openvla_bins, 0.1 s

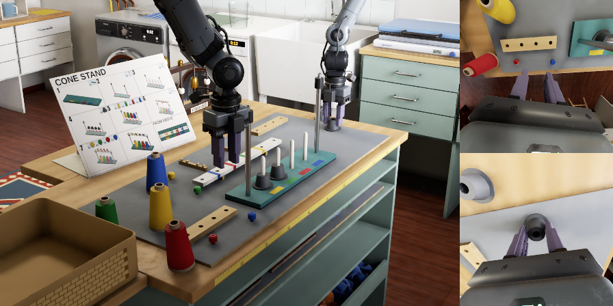R 345 -108 2139, 1 93 37, 81 21 -55, 36. L -8 15 1451, 1 93 38, 77 -25 59, 33. Base. Camera 742, -1 -93 -37

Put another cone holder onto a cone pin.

127 119 123 128 128 128 85 128 128 128 128 128 128 90 128 128 128
